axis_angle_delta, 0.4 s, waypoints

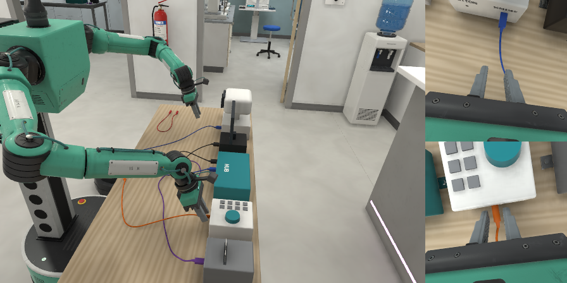R 721 -407 871, 41 0 -91, -1 -100 0, 24. L 625 206 928, 35 0 -94, -1 -100 0, 28. Base. Camera 774 -1108 1573, -5 85 -52, 100 8 4

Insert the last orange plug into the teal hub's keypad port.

right position: -0.5 0.0 1.2; rotation: 0.30 -0.77 0.56 0.1; gripper: 2.4
left position: 0.0 0.0 0.0
base: 0.0 0.0 0.0
